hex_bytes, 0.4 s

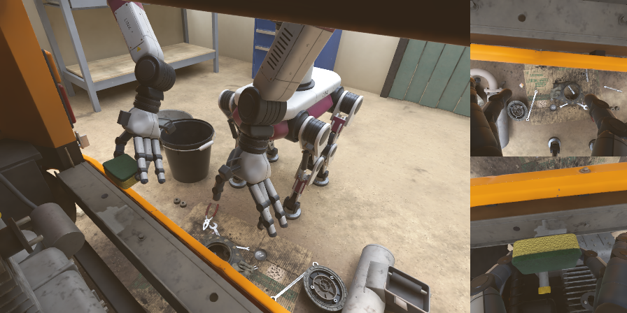R -254 396 510, -31 84 -44, 76 -6 -65, 79, tips 0 -53 145, 23 99 133, 0 44 147, -23 97 134. L 14 434 413, -17 96 -21, -76 1 65, 112, tips 0 65 145, 23 -102 129, 0 -64 147, -23 -102 129. Camera 927, 1 58 82, 100 -2 0

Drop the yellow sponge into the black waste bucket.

80F7F07E48008008007F18008008008008008008008008008008008008008008008008008001CC800800800800800800800800800800800800
